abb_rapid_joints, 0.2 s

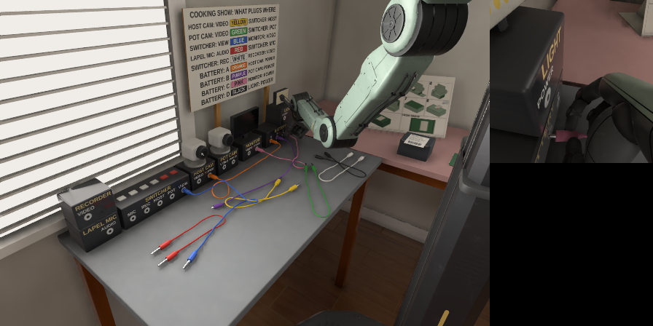R joints 48 31 63 -12 -62 72, 564 -546 23, 48 6 -88, -27 -94 -21, 0, tips 17 41 129, 30 65 131, 8 54 76, -14 52 67. Torso joints 666. Base. Camera 24 727 635, 46 -75 -48, -85 -53 1
MoveAbsJ [48.0,31.4,63.0,-12.4,-62.3,72.2], vmax, fine, tool0;
g_MoveTo 0.0;
Set_thumb [17.2,41.4,129.2];
Set_index [29.7,64.8,130.8];
Set_middle [8.2,53.7,75.6];
Set_ring [-13.8,51.7,67.0];
Set_torso [665.5];
Set_base [0.0,0.0,0.0];

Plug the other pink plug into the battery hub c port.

MoveAbsJ [47.8,32.1,61.7,-12.6,-61.7,72.5], vmax, fine, tool0;
Set_thumb [19.6,52.3,124.1];
Set_index [26.7,56.9,125.8];
Set_middle [8.2,53.7,75.7];
Set_ring [-13.8,51.7,67.1];
Set_base [-0.1,0.0,0.0];
